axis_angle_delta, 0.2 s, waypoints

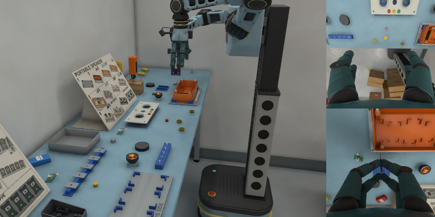R 416 -157 135, 1 0 -100, 0 100 0, 0, tips 19 -5 129, 19 6 131, -19 6 130, -19 -5 131. L 305 361 313, 0 0 -100, 0 -100 0, 112, tips 19 66 131, 19 -66 131, -19 -66 131, -19 66 131. Base. Camera 108 1561 597, 20 -90 -39, -98 -22 -1

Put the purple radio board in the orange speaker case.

right position: -8.4 1.7 -2.9; rotation: 0.11 0.99 -0.13 0.8; thumb: 0.0 2.6 -1.9; index: 0.0 -4.0 -3.6; middle: 0.0 -3.9 -3.6; ring: 0.0 4.0 -3.7
left position: 0.0 0.0 0.0; rotation: 0.74 -0.66 -0.07 0.1
base: 0.0 0.0 0.0
